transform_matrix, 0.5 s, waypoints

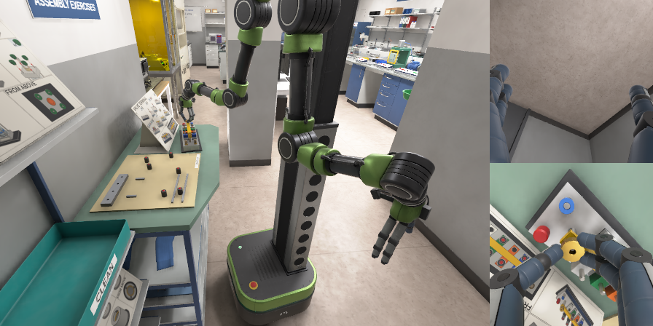R 367 -651 100, 0 0 -100, -72 69 0, 14, tips 0 -17 144, 12 14 146, -12 15 146. L -59 575 170, -4 6 -100, -95 -33 2, 126, tips 0 75 145, 12 -74 147, -12 -74 147. Base. Camera 447 871 649, -26 -82 -51, -96 29 2
right matrix: -0.693 -0.721 0.003 0.367 -0.721 0.693 0.002 -0.651 -0.004 -0.001 -1.000 0.100; gripper: 0.014; thumb: 0.000 -0.017 0.144; index: 0.012 0.014 0.146; middle: -0.012 0.015 0.146
left matrix: 0.323 -0.945 -0.044 -0.059 -0.944 -0.326 0.060 0.575 -0.071 0.022 -0.997 0.170; gripper: 0.126; thumb: 0.000 0.075 0.145; index: 0.012 -0.074 0.147; middle: -0.012 -0.074 0.147
base: 0.000 0.000 0.000

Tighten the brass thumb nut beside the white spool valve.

right matrix: -0.702 -0.712 0.006 0.367 -0.712 0.702 -0.002 -0.651 -0.003 -0.005 -1.000 0.101; gripper: 0.000; thumb: 0.000 -0.008 0.141; index: 0.012 0.008 0.143; middle: -0.012 0.009 0.144
left matrix: 0.324 -0.945 -0.044 -0.059 -0.944 -0.326 0.058 0.575 -0.069 0.022 -0.997 0.170
